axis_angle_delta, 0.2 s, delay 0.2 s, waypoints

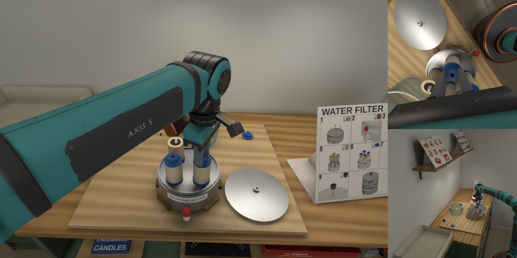R 430 -437 190, 0 0 -100, -75 66 0, 27. Camera 65 -326 573, 77 -19 -61, -23 -97 1

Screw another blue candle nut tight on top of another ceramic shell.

position: 0.0 0.1 0.0; rotation: 0.00 0.00 -1.00 38.0; gripper: 1.8
